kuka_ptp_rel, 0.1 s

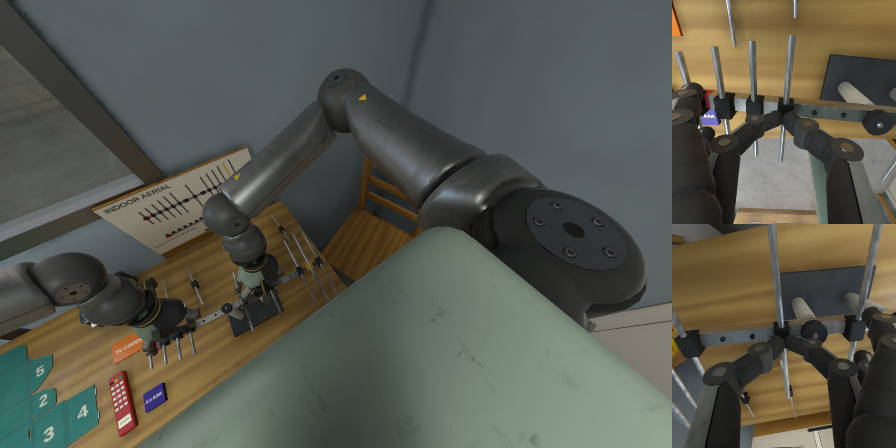R joints 89 14 -111 113 -67 -10 104, 383 -4 138, 0 7 -100, 12 99 7, 0, tips 0 -8 143, 23 77 145, 0 8 146, -23 79 145. L joints 96 41 -122 121 -66 -11 -110, 408 214 138, 1 5 -100, -12 -99 -5, 0, tips 0 8 144, 23 -79 145, 0 -9 146, -23 -78 145. Torso joints 826. Base. Camera 109 -41 760, 44 -32 -84, -59 -81 0

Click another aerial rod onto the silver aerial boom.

R: PTP_REL {A1 -0.01, A2 -0.01, A3 0.01, A4 0.20, A5 -0.05, A6 -0.14, A7 0.19}
L: PTP_REL {A1 -0.02, A2 0.05, A3 -0.01, A4 0.22, A5 -0.01, A6 -0.18, A7 0.15}
